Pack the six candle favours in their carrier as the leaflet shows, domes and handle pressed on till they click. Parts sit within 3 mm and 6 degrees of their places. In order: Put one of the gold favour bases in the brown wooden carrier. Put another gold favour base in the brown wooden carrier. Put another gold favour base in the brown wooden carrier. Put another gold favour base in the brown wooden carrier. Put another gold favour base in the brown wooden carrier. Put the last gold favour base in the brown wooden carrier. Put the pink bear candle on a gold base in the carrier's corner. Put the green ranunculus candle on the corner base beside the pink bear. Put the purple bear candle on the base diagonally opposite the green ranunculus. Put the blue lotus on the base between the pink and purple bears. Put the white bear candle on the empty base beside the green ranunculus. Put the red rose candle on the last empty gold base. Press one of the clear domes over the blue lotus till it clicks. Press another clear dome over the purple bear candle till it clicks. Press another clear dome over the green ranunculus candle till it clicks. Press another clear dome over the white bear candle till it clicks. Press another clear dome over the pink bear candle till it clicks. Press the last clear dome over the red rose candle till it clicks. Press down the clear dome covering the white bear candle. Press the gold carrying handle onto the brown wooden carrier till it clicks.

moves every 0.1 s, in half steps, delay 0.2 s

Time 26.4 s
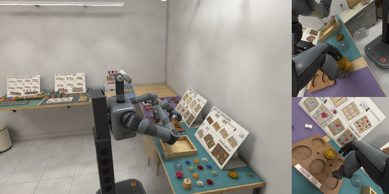C520 R563696619501600501595499532067t517505623i527588625m506588625r487541567e543678524 L524703641500600500469500595048t516486623i527420625m506422625r487458556e436679680

R510486424497536500500e515478460 L579504465499510499500
R511486426499538501500e537428443 L573512467499510499500
R513488427500538500500e542400436 L564518470499508499500
R516488427500538500500e530402441 L549522477500506497500
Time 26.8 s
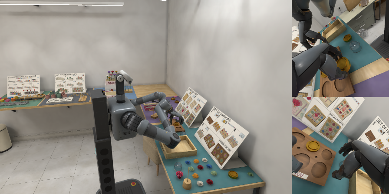C520 R564692602501600501600499505068t517504623i527589625m506589624r487541567e544678516 L540701635499600500477500597048t516486623i527420625m506422625r487458556e456679678

R516490427499538501500e519414449 L532522485501504499500
R517490429499538501500e510422451 L515512492
R518492427499538501500e503432455
R520492426500538500500e496444453 L499500501499500499500
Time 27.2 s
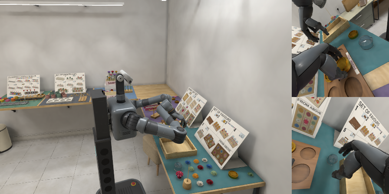C520 R567690587501600501597499477068t517504623i527589625m506589624r487541567e551658502 L551705629499600501482499598048t516486623i527420625m506422625r487458556e467680674

R522492422500538500500e490448450
R525492416499538501500e486442448 L500500500
R526494412499536501500e478434448
R531494405500534500500e469426442
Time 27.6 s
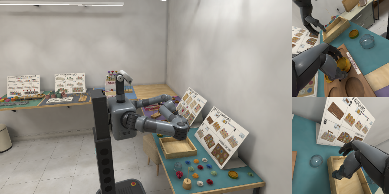C520 R571689571501600501587499450068t517504623i527589625m506589624r487541567e550645491 L551705629500600500482500598048t516486623i527420625m506422625r487458556e468680674

R534496400500532500500e461432438
R537496397500526500500e457456437
R538500399499520501500e457484439
R540500400499512501500e452488441
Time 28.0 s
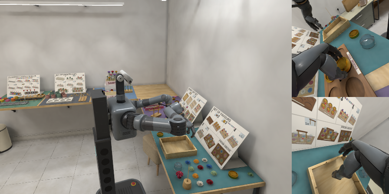C520 R579688550501600500571499430068t517504623i527589625m506589624r487541567e544630478 L552705629500600500482500598048t516486623i527420625m506422625r487458556e468680674

R541502402500506500500e449484446
R542502403500500500500e446488446
R544502402500496500500
R547506402499490499500
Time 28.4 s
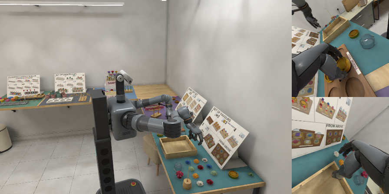C520 R588688528500600500563500423068t517504623i527589625m506589624r487541567e533626465 L552706629500600500482500598048t516486623i527420625m506422625r487458556e468680674

R550508402499488499500
R552508405500488500500
R554510407501486499500
R556512410500486497500
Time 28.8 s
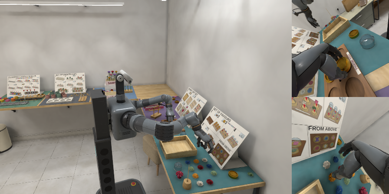C520 R598689507500600500568500427068t517504623i527589625m506589624r487541567e522625456 L551706629500600500482500598048t516486623i527420625m506422625r487458556e467680674

R560516414499490499500 L500500500
R567520419500494500500
R571524426
R573528440500502497500
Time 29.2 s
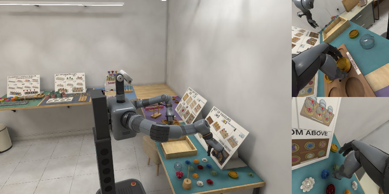C520 R611692487500600500575500433068t517504623i527589625m506589624r487541567e517624453 L551705629500600500482500598048t516486623i527420625m506422625r487458556e467680674

R570532459500506497500
R561530481500508497500
R547526498499508499500
R525516507
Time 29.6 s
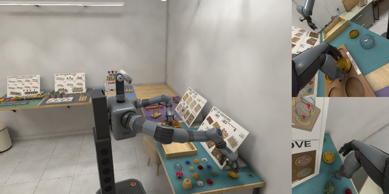C520 R627698474500600500574500433068t517504623i527589625m506589624r487541567e524629456 L552706629500600500482500598048t516486623i527420625m506422625r487458556e467680674

hold
hold
hold
R500500500 L500502497502500490500
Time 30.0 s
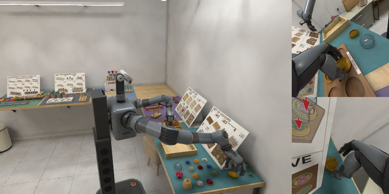C520 R633702474500600500572500430068t517504623i527589625m506589624r487541567e530633460 L552706629500600500482500598048t516486623i527420625m506422625r487458556e467680674

L500506497504500483500
L499506496505500479500
L497506497504500478500
L497510497502500482500
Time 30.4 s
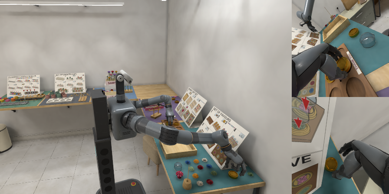C520 R633702473500600500572500430068t517504623i527589625m506589624r487541567e530633460 L552706629506600501482500598048t516486623i527420625m506422625r487458556e465681674

L496512498502500487500
L493508498502500493500
L492502500
L499502501496500514500
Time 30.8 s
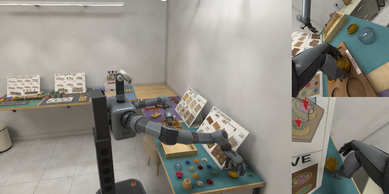C520 R633701473500600500572500430068t517504623i527589625m506589624r487541567e530633460 L552708628519598504482500598048t516486623i527420625m506422625r487458556e459684674

L506504500494502529500
L511504501494502529500
L510502499496500522500t501490499i500506500m500505499r500499500
L503500500t500497500i500502500m500502500r500499500
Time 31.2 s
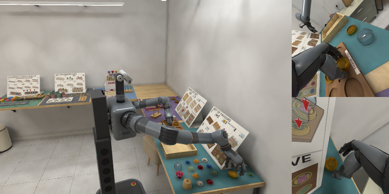C520 R633701474501600500572499430068t517504623i527589625m506589624r487541567e530633460 L551709628510599502483500598048t516486623i527420625m506422625r487458556e463683674

L500500500500500503500t500501500i500499500m500499500r500501500
Lt500501500i500499500m500499500r500501500
Lt500501500i500498500m500498500
Lt500502500i500497500m500497500
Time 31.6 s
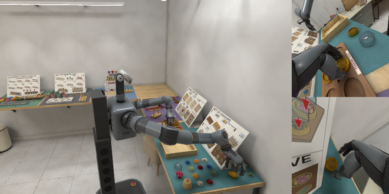C520 R633701474501600500572499430068t517504623i527589625m506589624r487541567e530633460 L552710628500600500483500598050t516487624i527419625m506422625r486457556e467682673

Lt500505500i501495500m500493500r500500502
Lm500493500r500501505
Li500498500m500496500r500501507
Lr500502506
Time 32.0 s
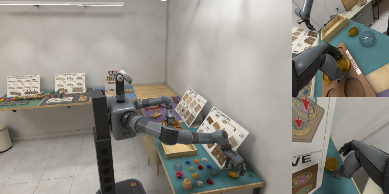C520 R633702474500600500572500430068t517504623i527589625m506589624r487541567e530633460 L552710628500600500483500599056t516490624i527416625m506418625r487458557e467681673

Lt501500500r500501505
hold
Lr500500502
hold
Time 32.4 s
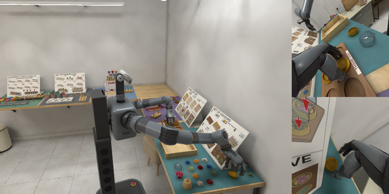C520 R633702474500600500572500430068t517504623i527589625m506589624r487541567e530633460 L552710628500600500483500599063t516493624i527414625m506414625r487460564e467682673

hold
R504508504500496500500
R508518506500490500500
R509530508500490500500e509506508
R508536506500492500500
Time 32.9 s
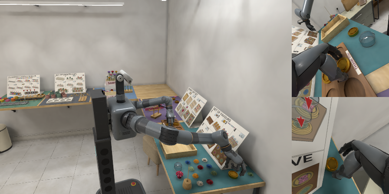C520 R633703474500600500573500432068t517504623i527589625m506589624r487541567e530633460 L552709628500600500483500599062t517493624i527414625m506414625r487460566e467681673

R504536504
R500534500
R500520500
hold
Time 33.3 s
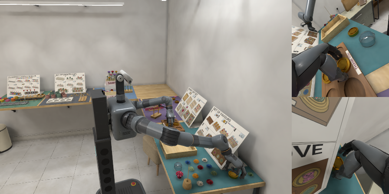C520 R635710475500600500576500435068t517504623i527589625m506589624r487541567e532636462 L552710628500600500483500599062t517493624i527414625m506414625r487460566e467682673

hold
hold
R499500499
hold
R499500499
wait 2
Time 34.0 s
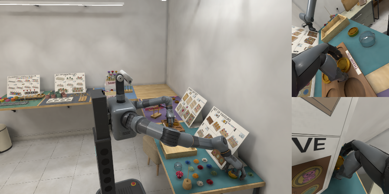C520 R635712475500600500576500435068t517504623i527589625m506589624r487541567e532637462 L552710628500600500483500599062t517493624i527414625m506414625r487460566e467682673

Rt500504500i500497500m500497500
R500502500t500503500i500498500m500499500
R500504500t500508500i500496500m500497500r500500499
R500506500t500501500i500499500m500499500r500499500
R500506500t500505500i500497500m500497500r500500499
R500506500t500499500i500499500m500498500r500500501
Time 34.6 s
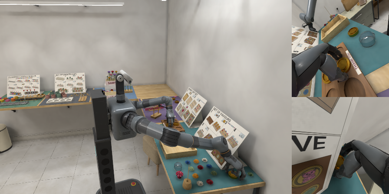C520 R635713475500600500576500435060t517509623i527586625m506587625r487540566e532637462 L552710628500600500483500599062t517493624i527414625m506414625r487460566e467682673

R500500500
hold
R500500500
hold
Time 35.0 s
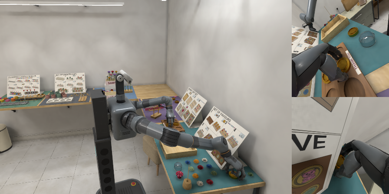C520 R635713475500600500576500435059t517509623i527584625m506585625r487540567e532637462 L552710628500600500483500599062t517493624i527414625m506414625r487460566e467682673

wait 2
R500496500
R500492500t500503500i500497500m500497500
Rt500505500i500495500m500495500
Rm500495500
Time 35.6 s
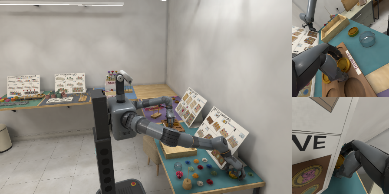C520 R635712475500600500576500435059t517509623i527584625m506584624r487540567e532637462 L552710628500600500483500599062t517493624i527414625m506414625r487460566e467682673

Rt500505500i500495500m500495500
Rt500501500i500499500m500499500
Rt501507500i500497500m500498500r500500498
Rt501512499i500495500m500496499r500500497
Rt501514499i500494500m500495499
Rt501514498i499492499m500493498r500500497
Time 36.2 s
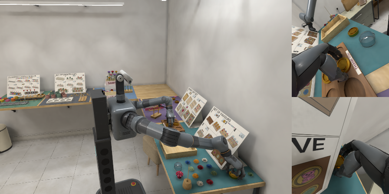C520 R635712475500600500576500435051t517513624i527580625m506580625r487540566e532637462 L552710628500600500483500599062t517493624i527414625m506414625r487460566e467682673

Rr500500497
Ri499491499
Rr500500497
hold
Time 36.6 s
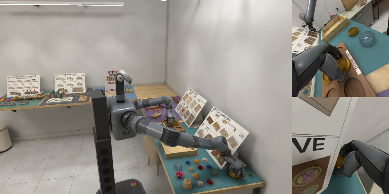C520 R635712475500600500576500435049t517514623i527580625m506579624r487540562e532637462 L552710628500600500483500599062t517493624i527414625m506414625r487460566e467682673

hold
Ri499492499m500494499r500501497
hold
R500498503
hold
Rr500501499
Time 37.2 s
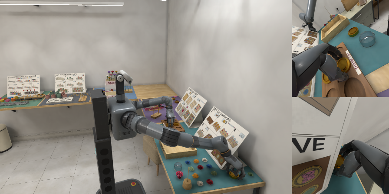C520 R635712475500600500576500435049t517514623i527580625m506579624r487541558e532637462 L552710628500600500483500599062t517493624i527414625m506414625r487460566e467682673

hold
hold
R492486497500498500500 L500484500
R479468497501496501500 L500470500500498500500
R457452503501494501500 L498458504499488499500
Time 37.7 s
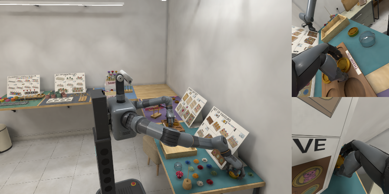C520 R635712475500600500576500435049t517514623i527580625m506579624r486542557e532637462 L552710628500600500483500599062t517493624i527414625m506414625r487460566e467682673

R438446518500494500500 L498454510500474500500
R428446540500492500500 L499454520500466500500
R426452561501490501500 L503456530500464500500
R429460574501490501500 L504462537500464500500
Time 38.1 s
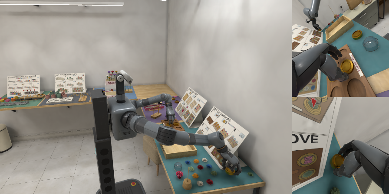C520 R626703476500600500579500438049t517514623i527580625m506579624r486542557e524630456 L552701629500600500473500596062t517493624i527414625m506414625r487460566e467680674

R433468581501490501500 L505466541500464500500
R435474587500490503500 L503468546500462500500
R438478590500490503500 L504470547500462500500
R444482593500492500500 L504474550500464500500
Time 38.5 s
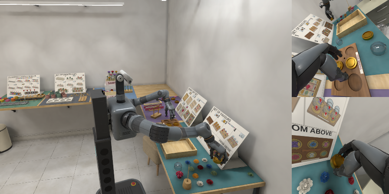C520 R611694491501600500583500445049t517514623i527580625m506579624r486542557e516624452 L553693637500600500448500585062t517493624i527414625m506414625r487460566e462677678

R446486596500492500500 L504478550500464500500
R446488599500490503500 L506480551501464499500
R449490599500490503500e538506522 L506482551500464500500
R452492599501490501500e544506528 L504482550500462500500
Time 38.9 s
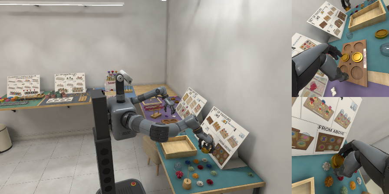C520 R598690511501600500587499450049t517514623i527580625m506579624r486542557e517624453 L554687647500600500426500567062t517493624i527414625m506414625r487460566e457674680

R453494601500490500500e552510537 L504484553500462500500
R456498601500490500500 L504484553500464500500
R459498601500490500500 L504486553501464499500
R460500603501490501500 L505486554501462499500
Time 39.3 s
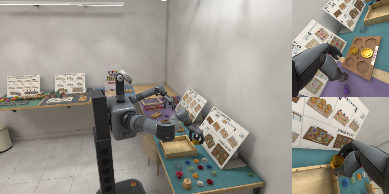C520 R586688532500600500590500457049t517514623i527580625m506579624r486542557e527626459 L555683659500600500410500543062t517493624i527414625m506414625r487460566e453672682

R461502604501490501500 L504488553500464500500
R463506603499490501500e559518581 L504490550500466500500
R466508603500490500500e553514592 L505492544501468501500
R470510605500490500500e546514593 L504492537501474501500
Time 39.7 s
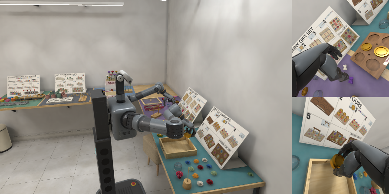C520 R577688555500600501593500464049t517514623i527580625m506579624r486542557e540631473 L556680670500600500401500517062t517493624i527414625m506414625r487460566e451670683

R473512605500490500500 L503494527501482499500
R477516606500490500500 L501498513
R480518606501490499500 L500498503500498500500
R487526605501490499500e514516597
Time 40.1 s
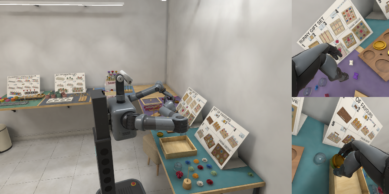C520 R570690578500600500596500470049t517514623i527580625m506579624r486542557e551635494 L557679679500600500400500497062t517493624i527414625m506414625r487460566e451669684

R497532602503490500500e506514591
R510536593503490500500 L500500500
R521542578501490499500 L500500500
R528538553501492499500
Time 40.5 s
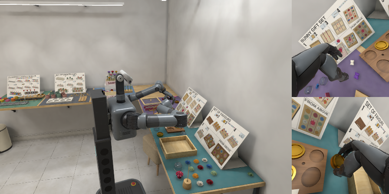C520 R566695601499600500597500477049t516514623i527580625m506579624r486542557e554638516 L557678679500600500400500496062t517493624i527414625m506414625r487460566e451669684

R528532529
R518518511503498500500
R507506502
hold
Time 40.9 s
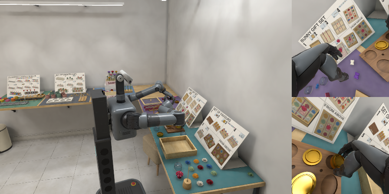C520 R571703614499600500598500482049t517514623i527580625m506579624r486542557e553643527 L557678679500600500400500496062t517493624i527414625m506414625r487460566e451669684

R501500499
hold
hold
R501502504490500501500
R501506507479500503500
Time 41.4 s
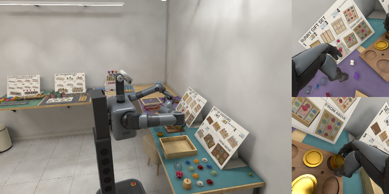C520 R572704614499600500599501483049t517514623i527580625m506579624r486542557e553643527 L557678679500600500400500496062t517493624i527414625m506414625r487460566e451669684

R501510510474500504500
R504510510474500504500
R504510507479500503500
R501510504486500502500
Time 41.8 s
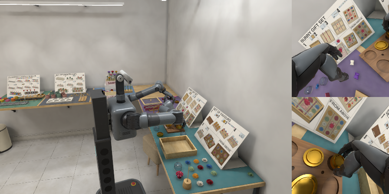C520 R572706615497599488599500483049t516514623i527580625m506579624r486542557e551643534 L557678679500600500400500496062t517493624i527414625m506414625r487460566e451669684

R500506506493500501500
R501502507500500500500
R501504501516500497500e508496482
R499508493529500493500
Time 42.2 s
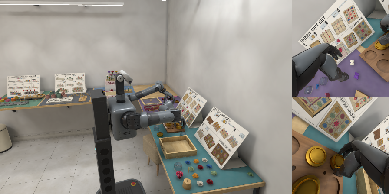C520 R572708616495597476599500483049t517514623i527580625m506579624r486542557e549644541 L557678679500600500400500496062t517493624i527414625m506414625r487460566e451669684

R498508486532498493500
R498508489529498496500t501511499i500495500m500496500
R499506493517500498500t500504500i500498500m500499500
Rt500499500i500501500m500501500
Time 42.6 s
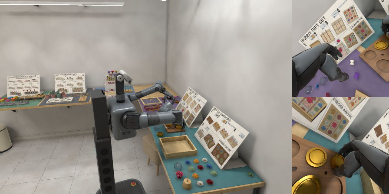C520 R572709616499600493599499483049t516513623i526579624m506578624r486542557e551644533 L557678679500600500400500496062t517493624i527414625m506414625r487460566e451669684

Ri500501500m500501500
Rt500498500i500502500m500502500
Rt500498500i500502500m500502500
R500502500t500495500i500505500m500506500r500499502
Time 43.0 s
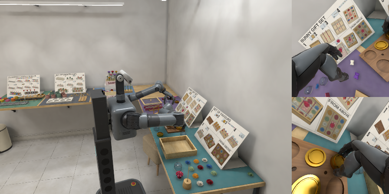C520 R572709616500600500599500483052t516512623i527581625m506580625r486542557e552645529 L557678679500600500400500496062t517493624i527414625m506414625r487460566e451669684

Rt501494500r500499505
Rr500498506
Rt501495500r500499506
Rr500499505
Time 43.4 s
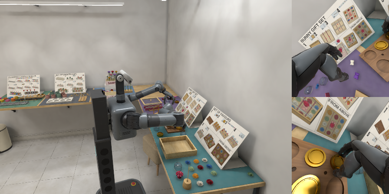C520 R572709615500600500599500483059t516509623i527585625m506585625r487541559e552645529 L557678679500600500400500496062t517493624i527414625m506414625r487460566e451669684

Rr500500504
Rt500499500
hold
Rt501500500
